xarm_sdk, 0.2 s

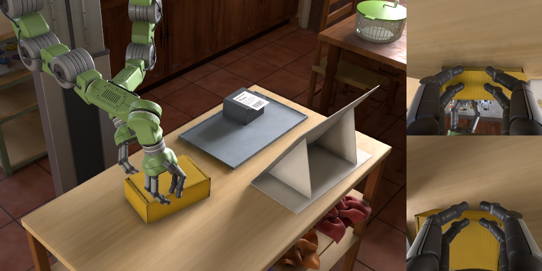R 673 -51 98, 23 14 -96, 3 -99 -13, 20, tips 18 -18 146, 18 18 146, -18 17 147, -18 -18 147. L 478 -27 47, 73 -1 -68, 1 100 0, 40, tips 19 28 146, 18 -28 146, -18 -27 147, -18 27 146. Base. Camera 1579 -599 1068, -66 48 -59, 57 82 3
right.set_servo_cartesian([672.8, -51.2, 98.0, -172.2, -13.4, -0.1])
right.set_gripper_position(133)
right.move_thumb(18.4, -17.8, 146.3)
right.move_index(18.4, 17.9, 146.3)
right.move_middle(-18.4, 17.4, 146.6)
right.move_ring(-18.4, -18.0, 146.7)
left.set_servo_cartesian([477.8, -27.4, 46.7, 180.0, 47.2, 179.3])
left.set_gripper_position(267)
left.move_thumb(18.5, 28.1, 146.1)
left.move_index(18.4, -27.6, 146.2)
left.move_middle(-18.4, -27.3, 146.5)
left.move_ring(-18.4, 27.5, 146.4)
base.move(0.0, 0.0, 0.0)

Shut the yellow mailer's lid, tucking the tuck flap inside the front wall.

right.set_servo_cartesian([670.8, -51.1, 91.7, -172.0, -13.0, -0.2])
right.set_gripper_position(134)
right.move_thumb(18.4, -17.9, 146.3)
right.move_index(18.4, 17.3, 146.3)
right.move_middle(-18.4, 21.4, 148.5)
right.move_ring(-18.4, -18.3, 146.8)
left.set_servo_cartesian([484.3, -26.9, 52.0, 179.9, 47.0, 179.5])
left.set_gripper_position(265)
left.move_index(18.4, -27.7, 146.2)
left.move_middle(-18.4, -30.2, 148.1)
left.move_ring(-18.4, 28.2, 147.0)
base.move(0.1, 0.0, 0.0)
